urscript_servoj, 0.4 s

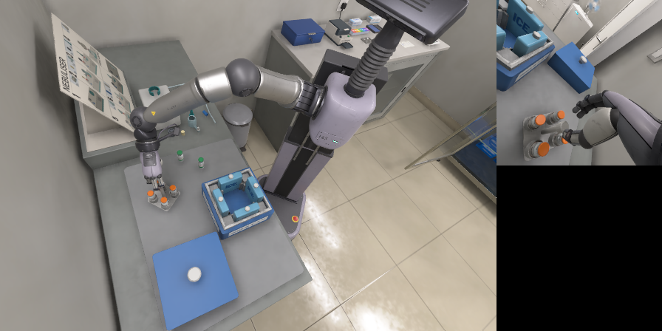R joints 131 31 -46 71 -117 66 66, 463 -491 139, 0 -1 -100, 86 50 0, 30, tips 12 18 104, 20 60 105, 6 61 105, -8 33 55. Torso joints 824. Base. Camera 738 -199 806, -55 -5 -83, -31 94 15
servoj([2.2793, 0.5335, -0.8030, 1.2331, -2.0437, 1.1497, 1.1553])
rq_move(160)
set_thumb([0.012, 0.018, 0.104])
set_index([0.020, 0.060, 0.105])
set_middle([0.006, 0.061, 0.105])
set_ring([-0.008, 0.033, 0.055])
set_torso([0.824])
set_base([0.000, 0.000, 0.0000])

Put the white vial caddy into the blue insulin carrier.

servoj([2.2621, 0.5289, -0.8024, 1.2507, -1.9950, 1.0915, 1.2150])
rq_move(161)
set_thumb([0.012, 0.018, 0.105])
set_middle([0.006, 0.060, 0.105])
set_ring([-0.008, 0.034, 0.054])
set_base([0.000, 0.000, 0.0002])
